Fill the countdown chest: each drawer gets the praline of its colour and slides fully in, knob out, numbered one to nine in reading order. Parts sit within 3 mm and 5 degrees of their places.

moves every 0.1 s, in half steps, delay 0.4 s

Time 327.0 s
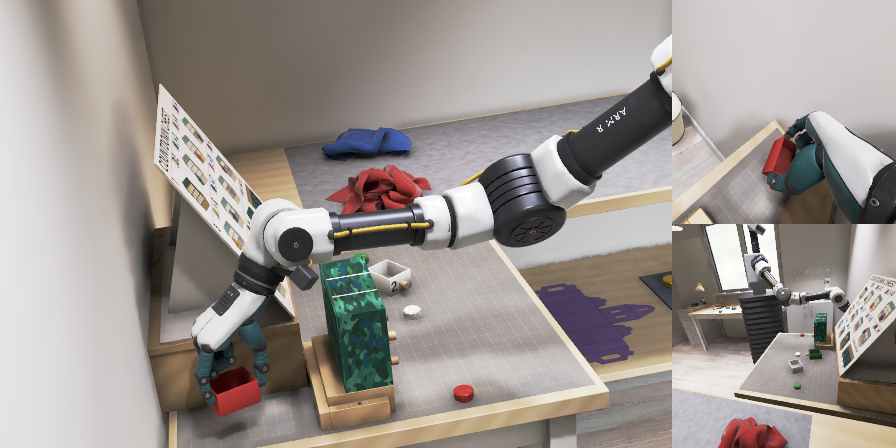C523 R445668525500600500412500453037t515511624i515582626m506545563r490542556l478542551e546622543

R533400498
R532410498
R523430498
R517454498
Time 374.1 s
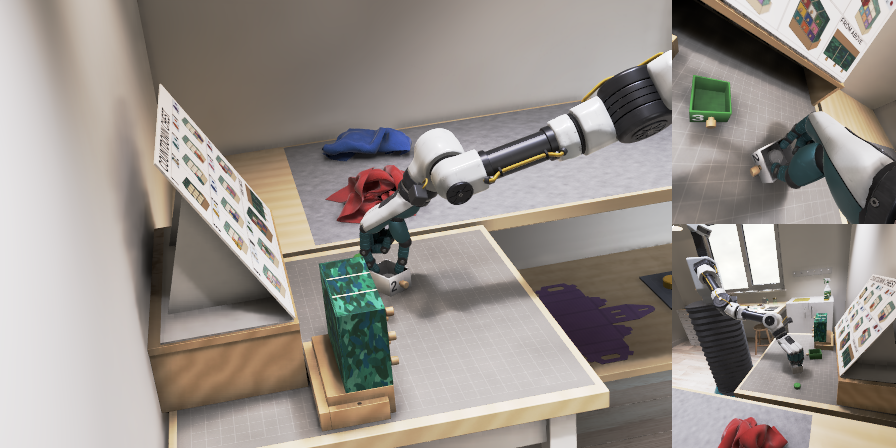C523 R500682625500600500404500527014t515526625i515567625m507543573r490540565l479539560e603617610

R508474494511480499500
R506480491515474498500t500498500i500502500
R509488490519472499500
R509490490519470499500t500496500i500504500
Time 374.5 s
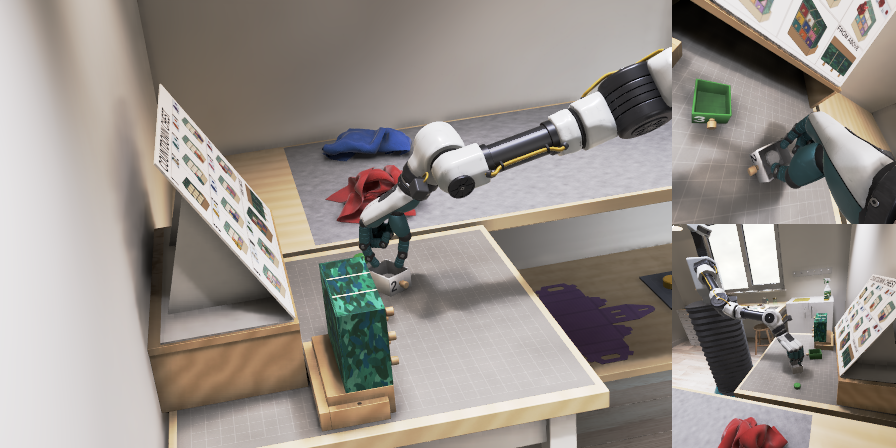C523 R500678624501600503403500523014t515526625i515567625m507544574r490540566l479539560e604616614

R509492490521468499500
R509490490520468501500t500496500i500504500
R511492490520470501500
R511492490520468503500t500496500i500504500
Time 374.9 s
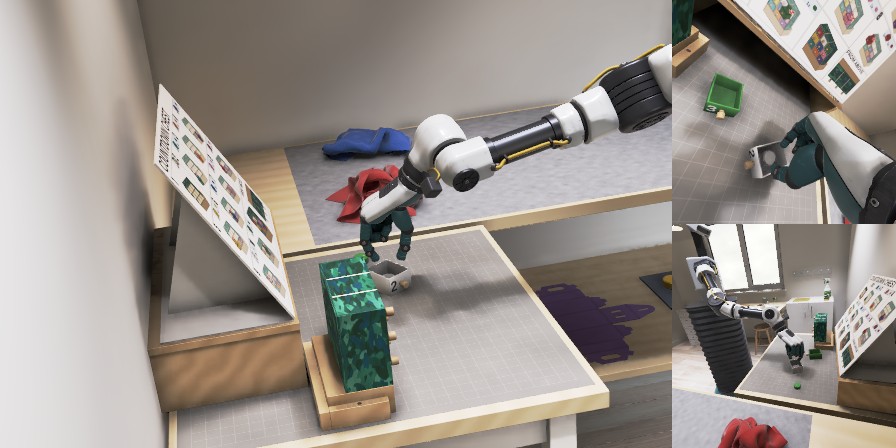C523 R501676623500599515400500504018t515524625i515569625m507544574r490540566l479539560e606615617

R509492490517468504500
R511492490517468504500t500496500i500504500
R511492490519470507500
R510494492519470507500t500496500i500504500
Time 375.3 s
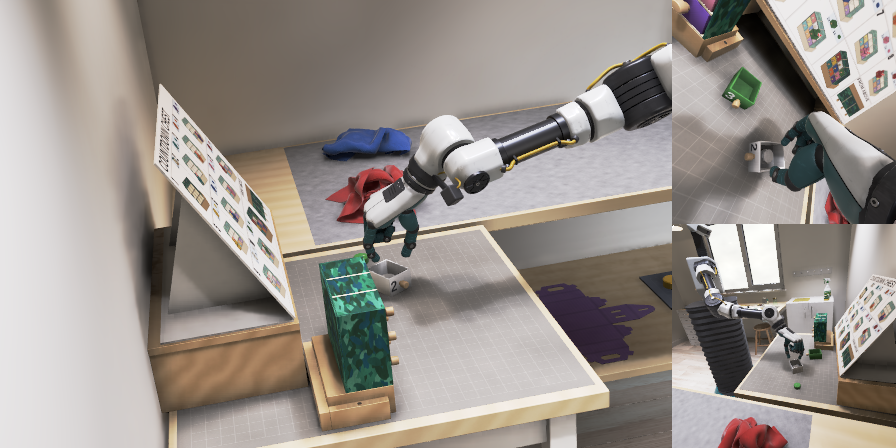C523 R502675622493595531402500478025t515520625i515574625m507544574r490540566l479539560e608615620

R510494492516470508500
R510492492516470508500t500496500i500504500
R510492492516470510500
R510494492512474509500t500495500i500504500
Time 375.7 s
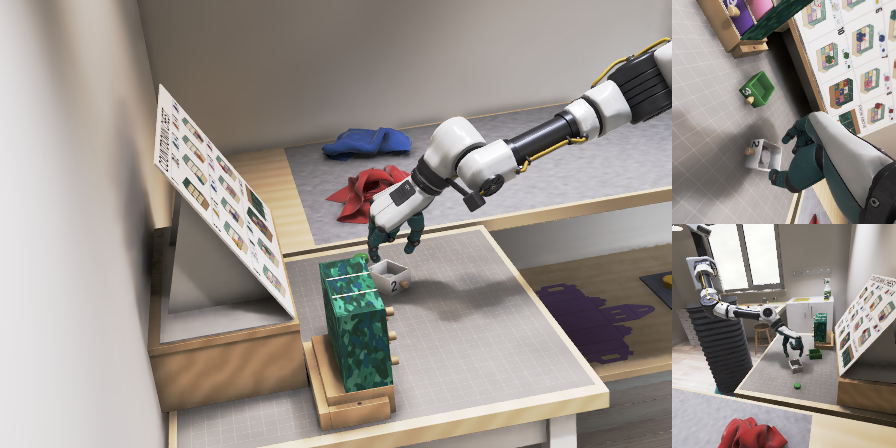C523 R503674621483590539408500460030t515516625i515578625m507544574r490540566l479539560e611615625

R507496496509482506500
R505496495505488503500
hold
hold
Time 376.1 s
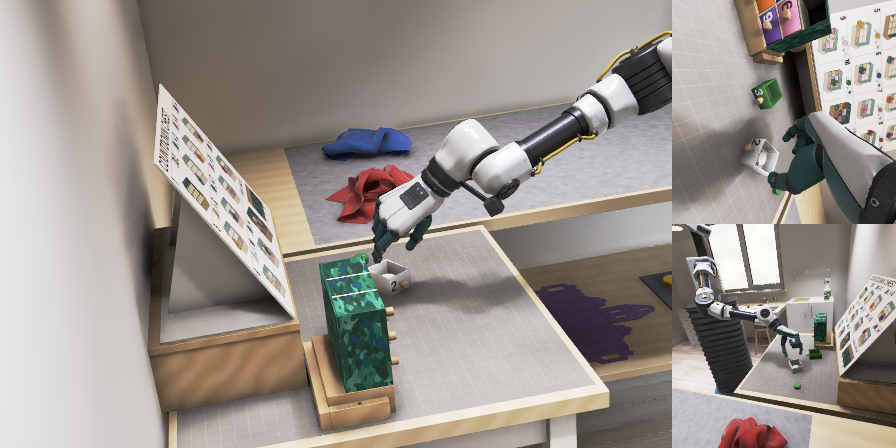C523 R504673620469584544418500442036t514512625i515582625m507544574r490540566l479539560e614612630

hold
hold
hold
R503494497498502500500i500501500
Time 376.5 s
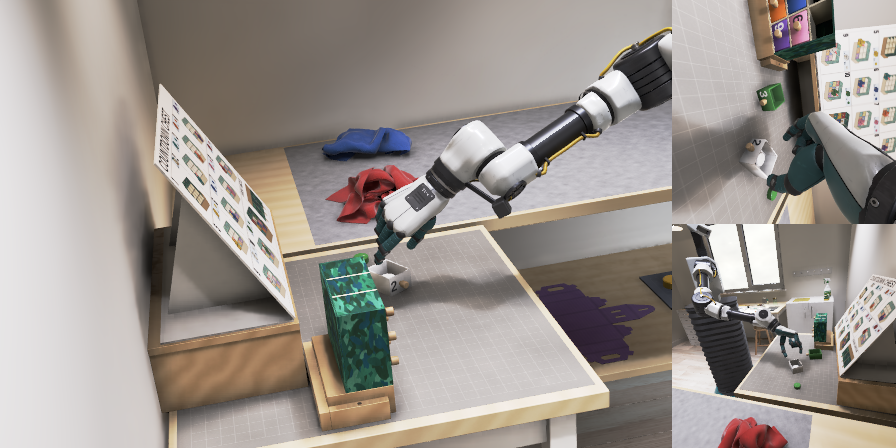C523 R504673619465583544422500438039t514510625i515584625m507544574r490540566l479539560e615611631

R502494492497502497500t501497500i500503500
R500494485493504494500i500503500
R497494479488506491500t500495500i500505500
R498494475484508490500
R499494473485508488500t500495500i500505500
R499494473485510488500
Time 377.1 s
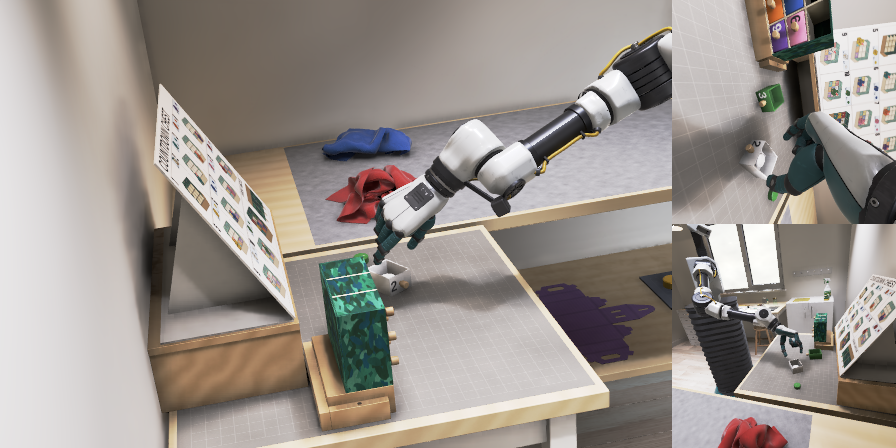C523 R504673618468585542421500439042t515508625i515586625m507544574r490540566l479539560e614612631

R497492472484510490500t500495500i500505500
R496492474484508490500
R498492475484508490500t500494500i500505500
R498492475482508489500
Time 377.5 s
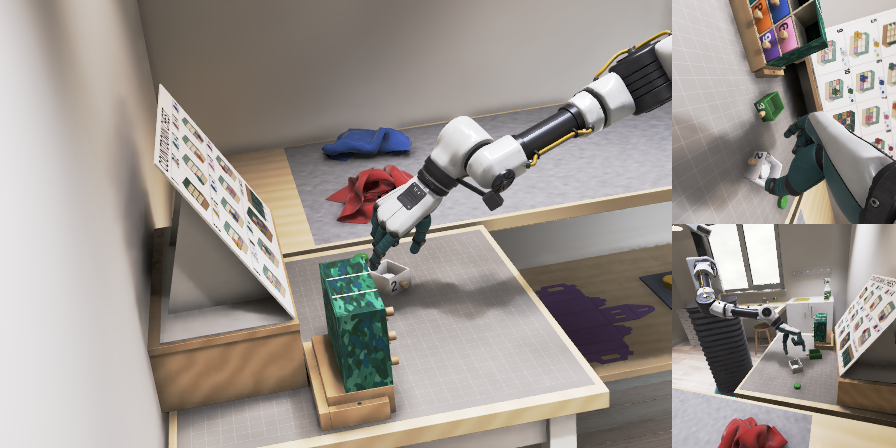C523 R503673612477591534417500444050t515503625i515591625m507544574r490540566l479539560e611613627

R498494475484508490500t500495500i500505500
R496494474484510490500
R496494474482510491500t500496499i500504499
R498494475482508491500
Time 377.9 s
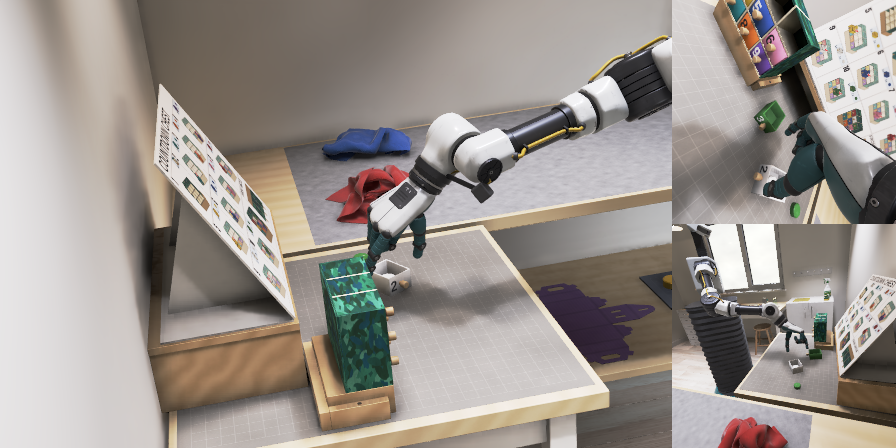C523 R503672607486596524414500449059t515496625i515597625m507544574r490540566l479539560e608614623

R500494477484508492500t500496499i500504499
R500494477484508492500
R497494479485508494500
R500494484489506495500t500498500i500501500
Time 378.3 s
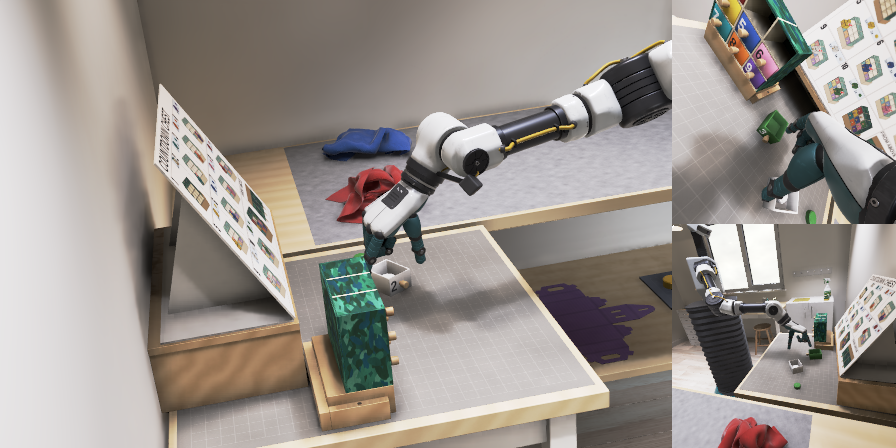C523 R502672601495599511411500455066t515492624i515602624m507544574r490540566l479539560e605614618

R501494488493504496500
R501494494496502499500
hold
R504496499
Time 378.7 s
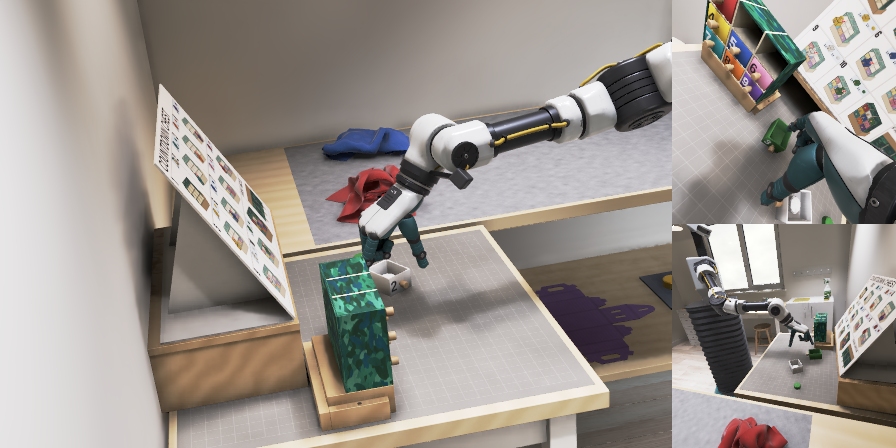C523 R501672597499600502409500459071t515489623i515605624m507544574r490540566l479539560e603614615

hold
hold
B500498500
B499491500
B497482500
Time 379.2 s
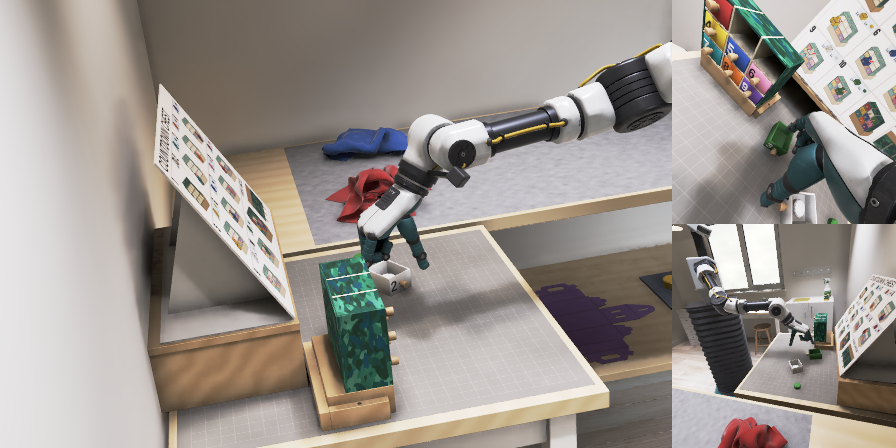C523 R501672596499600500408500460072t515488623i515604624m507544574r490540566l479539560e603614614

B495473500
B494467500
B494464500
B494464500
